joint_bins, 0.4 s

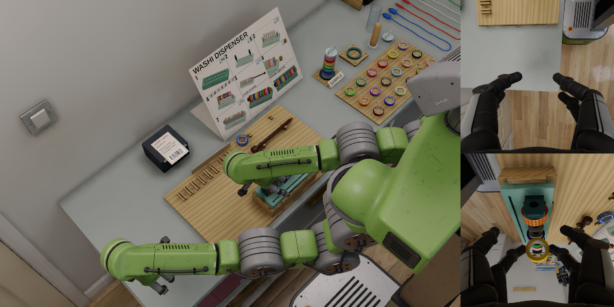R joints -50 20 64 1 32 -140 101, 421 74 137, 0 -54 -84, 100 1 0, 99, tips 18 -69 146, 18 45 147, -18 26 147, -18 -27 147. L joints 53 7 76 23 133 149 71, 405 534 206, 9 -24 -97, -100 -1 -9, 49, tips 18 33 146, 18 -33 147, -18 -66 146, -18 46 147. Torso joints 772. Base. Camera -85 640 1462, 42 -33 -84, -68 -74 -5

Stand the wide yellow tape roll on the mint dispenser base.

125 140 111 129 127 125 134 201 128 128 128 128 128 128 128 128 128 128 128 128 128 129 127 128 128 128 128 100 128 128 128 128 128 128 128 128 128 128 128 128 128 128 128 128
